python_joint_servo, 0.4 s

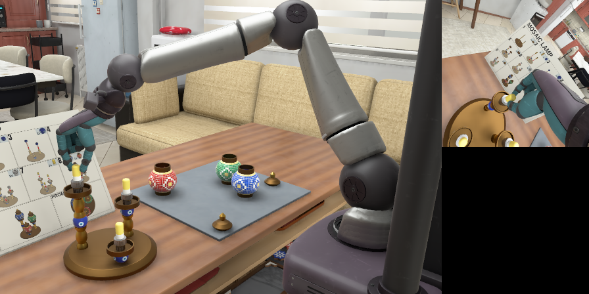R joints 11 39 56 85 -53 39 32, 597 283 218, 2 1 -100, 88 48 2, 5, tips 17 33 124, 15 62 126, 7 45 63, -10 43 56, -22 42 51. Torso joints 595. Base. Camera -220 772 566, 61 -73 -31, -76 -65 2
arm.servo_j([0.185, 0.684, 0.982, 1.478, -0.930, 0.685, 0.559])
arm.gripper.move(0.005)
arm.move_thumb(0.017, 0.033, 0.124)
arm.move_index(0.015, 0.062, 0.126)
arm.move_middle(0.007, 0.045, 0.063)
arm.move_ring(-0.010, 0.043, 0.056)
arm.move_little(-0.022, 0.042, 0.051)
torso.move(0.595)
base.move(0.000, 0.000, 0.000)

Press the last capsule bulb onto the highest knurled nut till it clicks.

arm.servo_j([0.245, 0.671, 1.022, 1.457, -0.884, 0.721, 0.491])
arm.gripper.move(0.017)
arm.move_thumb(0.016, 0.024, 0.124)
arm.move_index(0.015, 0.070, 0.125)
arm.move_middle(0.006, 0.044, 0.070)
arm.move_ring(-0.010, 0.041, 0.062)
arm.move_little(-0.021, 0.040, 0.055)
